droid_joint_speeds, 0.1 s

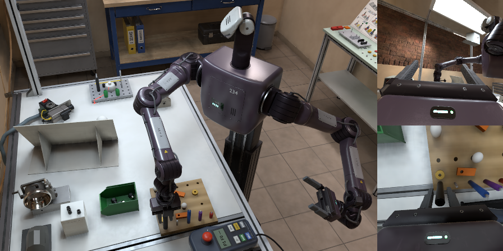R joints 90 -1 -115 64 -68 10 101, 526 19 83, 0 -1 -100, -82 57 0, 33. L joints 121 140 -133 96 -40 101 -146, 251 445 318, 45 -69 57, -84 -55 0, 110. Torso joints 859. Base. Camera 1140 567 1282, -61 -45 -65, -62 79 3

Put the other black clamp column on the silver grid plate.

[0.00, 0.00, 0.00, 0.00, 0.00, 0.00, 0.00, 0.88, 0.00, 0.00, 0.00, 0.00, 0.00, 0.00, 0.00, 0.00, 0.000, 0.000, 0.000, 0.00]
